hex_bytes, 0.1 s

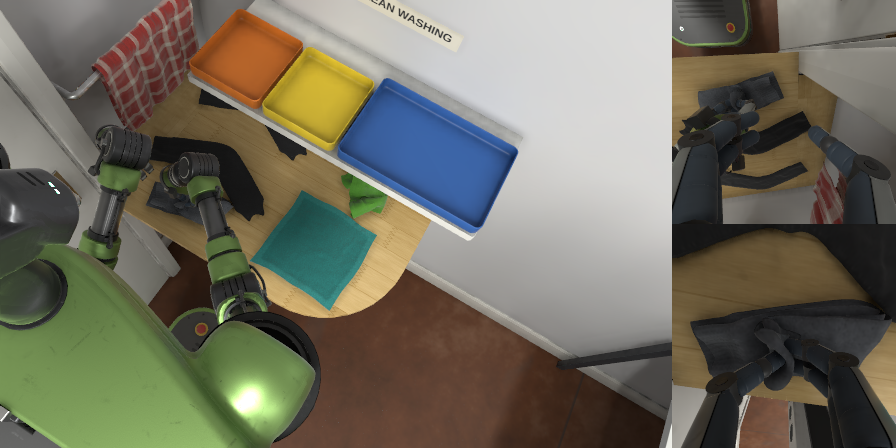R -278 1245 541, 0 100 0, 97 0 -25, 0, tips 0 -6 141, 12 8 144, -12 8 144. L -379 1073 560, -3 98 17, -78 -13 61, 53, tips 0 36 146, 12 -35 147, -12 -35 147. Base. Camera 1284, 11 93 36, 99 -11 0

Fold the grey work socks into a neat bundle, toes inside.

7F67F67FF800800800EBD80077282880087582880088181B800800800800800800933800800800800800800800800800800800800
